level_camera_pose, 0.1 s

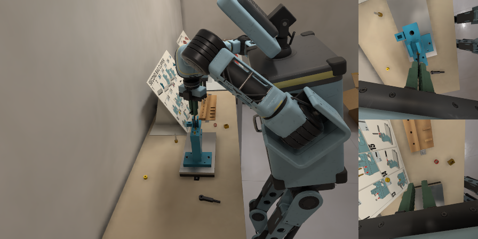R 41 630 1317, 0 100 0, 99 0 -15, 16. L 4 562 982, -1 100 -1, 79 0 -62, 5. Base. Camera 851, -6 52 86, 99 11 0
R510657579500600500599500485016 L501641496499600499579500438005 B500500500

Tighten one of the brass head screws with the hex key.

L501642496499600499579500438000
